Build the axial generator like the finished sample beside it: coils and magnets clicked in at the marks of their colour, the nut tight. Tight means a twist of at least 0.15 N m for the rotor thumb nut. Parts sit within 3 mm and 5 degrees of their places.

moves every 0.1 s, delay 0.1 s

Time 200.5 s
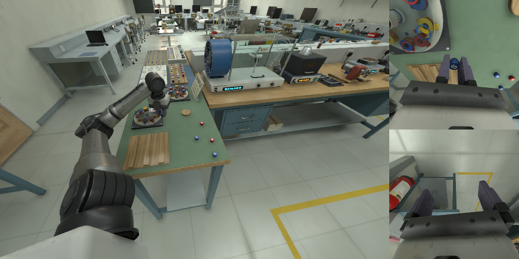C544 R595571129500600500464500593094e528537084 L455609392501600500600499491020e396597345 E569545

L472508521
L483510513
L491510506
hold
L500503500
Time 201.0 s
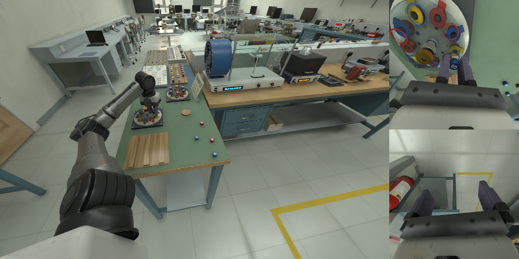C544 R595571129500600500464500593094e528537084 L442613401500600500600500491020e393597343 E569545

hold
hold
L500500500
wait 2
L500503501
L500506501499500500500
L500508500
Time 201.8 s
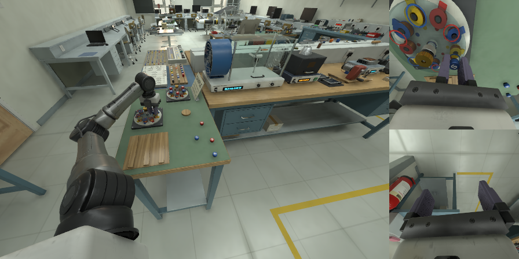C544 R595571129500600500464500593094e528537084 L442614401500600500600500491020e393598342 E569545

L500508500
L500506500
hold
hold
hold
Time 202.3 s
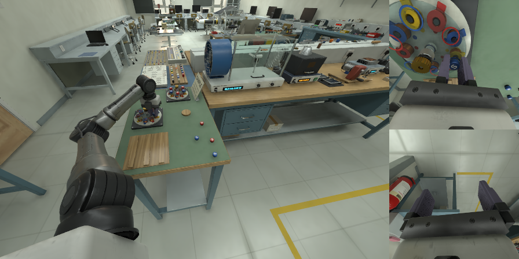C544 R595571129500600500464500593094e528537084 L442617401500600499600500491020e393598342 E569545

L500506499
L500509499
L500511499
L499513499
hold
hold
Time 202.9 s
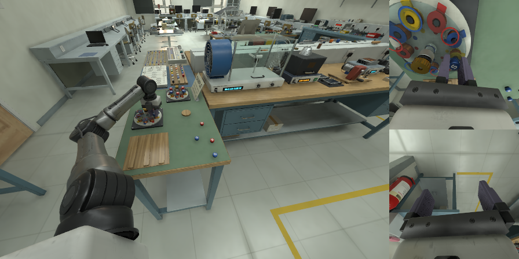C544 R595571129500600500464500593094e528537084 L442617401499600500600501492020e393598342 E569545

L499506498499501498510
L499500498
L500499498
L500499499
hold
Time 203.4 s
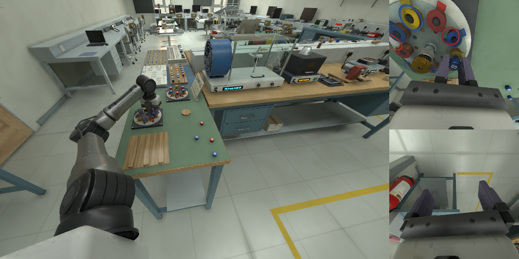C545 R595571129500600500464500593094e528537085 L442617401500600499600500491027e393598342 E569545

hold
hold
hold
L500493500500500500511
L500484501
L499472505500499500500e504486508
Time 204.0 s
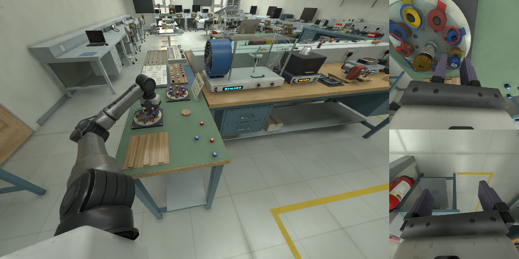C545 R595571129500600500464500593094e528537085 L442615401500600499600500491030e393598342 E569545

L497466512500497500500e504475511
L492473529500491501500e510474515
L488485546500485501500e521481520
L486495556501480500500e529485524
L487500556501478500500e531483523
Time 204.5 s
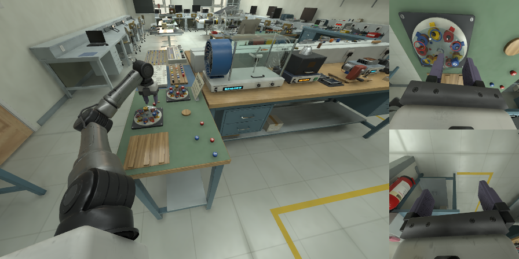C544 R595571129500600500464500593094e528537084 L438603414500600499600500506041e398589349 E569545

L486508554501479501500e534482523
L487514550501480501500e535480521
L490523540501484500500e530485515
L493530528501488500500
L495532515501493501500
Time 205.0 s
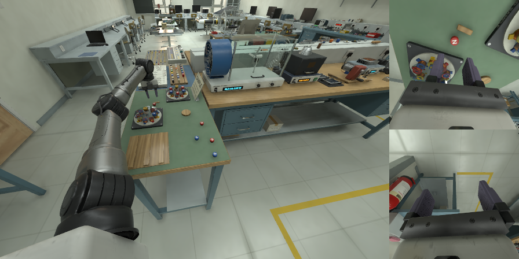C544 R595571129500600500464500593094e528537084 L432610438501600499592500538041e415580360 E569545

L496529507
L498522502
L499514501
L500507500
hold
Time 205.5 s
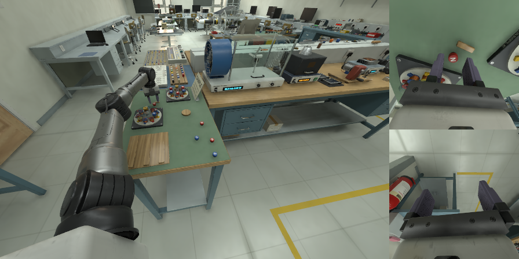C544 R595571129500600500464500593094e528537085 L431621441500600500591500542041e418579361 E569545

hold
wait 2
L500506499
L499511498
L499513498
L500510499
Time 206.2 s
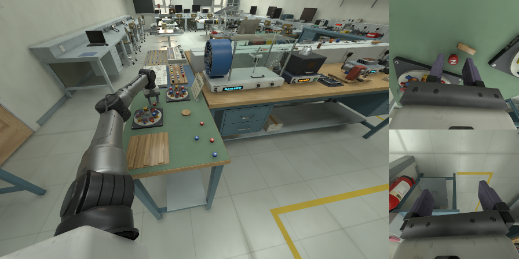C544 R595571129500600500464500593094e528537084 L431624441500600500591500542041e417581360 E569545

L500506500
hold
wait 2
L500500500500500500460
hold
hold
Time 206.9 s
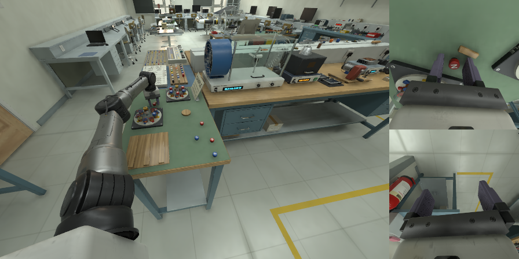C544 R595571129500600500464500593094e528537084 L431626441500600500591500542041e416581360 E569545

hold
hold
hold
hold
hold
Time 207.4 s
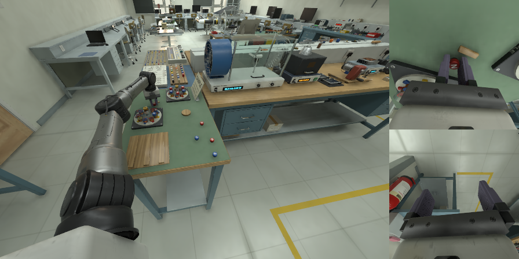C544 R595571129500600500464500593094e528537084 L431626441500600500591500542020e416581360 E569545

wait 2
L500494500
L501485499
L502472495
L504465488
L509467472
L513476458e471523482
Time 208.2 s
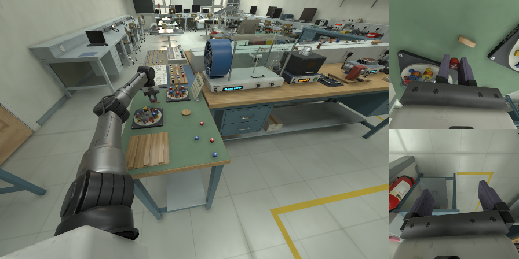C544 R595571129500600500464500593094e528537084 L432617438500600500591500542020e414582359 E569545

L513489452
L512498455
L511504464
L509506473
L506508484
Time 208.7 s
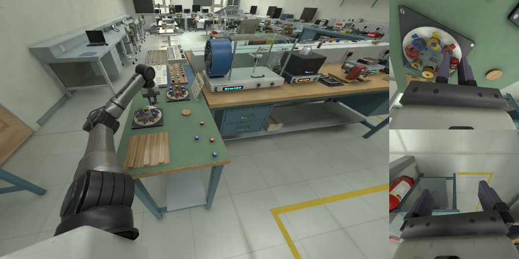C545 R595571129500600500464500593094e528537085 L438610418500600501591500542020e402594351 E569545

L503508492
L501506497
hold
hold
hold
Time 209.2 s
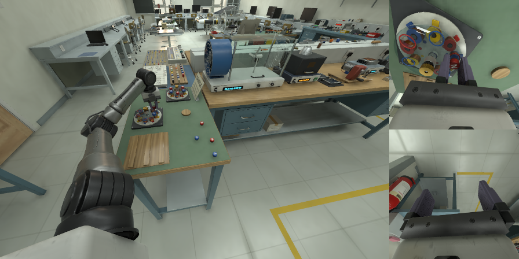C544 R595571129500600500464500593094e528537085 L440613413500600500591500542020e400597348 E569545

hold
L500503501
L499506501
L499508501
L500508500
L500506500
hold
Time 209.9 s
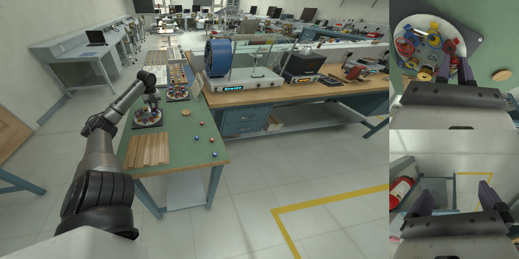C544 R595571129500600500464500593094e528537085 L439616414500600500591500542020e400598348 E569545

hold
L500505500
L500509499
L500511499
L500513499
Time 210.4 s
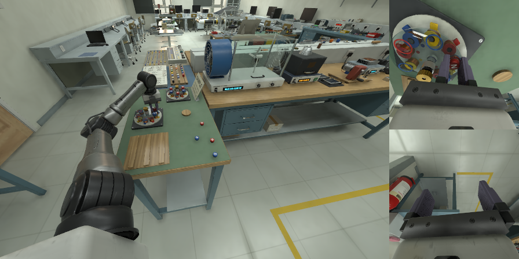C544 R595571129500600500464500593094e528537084 L439617414500600500591500542020e400598347 E569545

hold
hold
L500506499500500499510
L501500499
L501499499
hold
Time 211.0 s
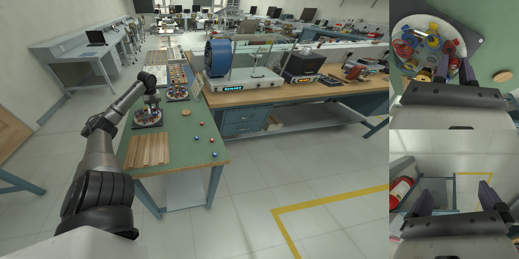C544 R595571129500600500464500593094e528537084 L440617414500600499591501542030e400598348 E569545

hold
hold
hold
hold
L500493500500500500511
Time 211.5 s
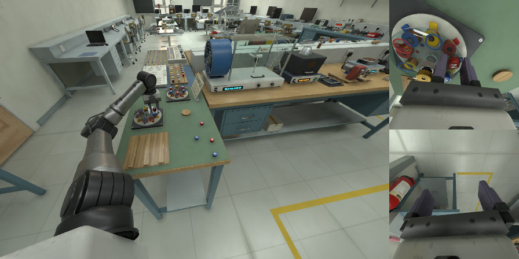C544 R595571129500600500464500593094e528537085 L440617414500600500591500542030e400598348 E569545

L503486499
L519484494
L537487489e509490509
L552492484e513487512
L559496481e517487514
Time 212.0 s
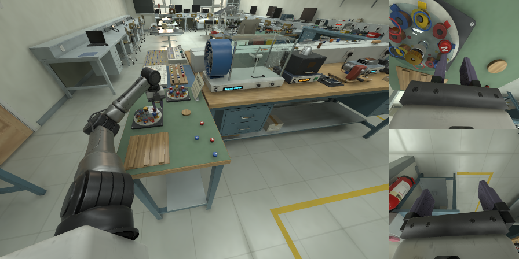C544 R595571129500600500464500593094e528537085 L449611411500600500591500542030e402596350 E569545

L562498480e519484515
L563498480
L563500480
L563501480
L562504480
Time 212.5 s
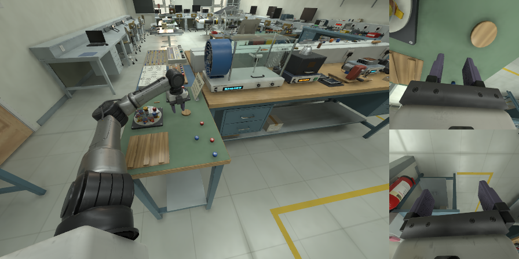C544 R595571129500600500464500593094e528537085 L481610401500600500591501542041e413586358 E569545

L559506481
L552510483
L544513486
L533517490
L522519493
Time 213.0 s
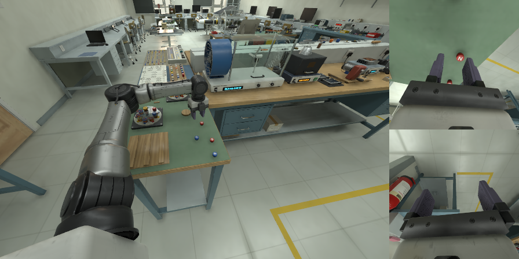C544 R595571129500600500464500593094e528537085 L507615392500600500591501542041e429570365 E569545

L511517497
L504513499
hold
L500503500
hold
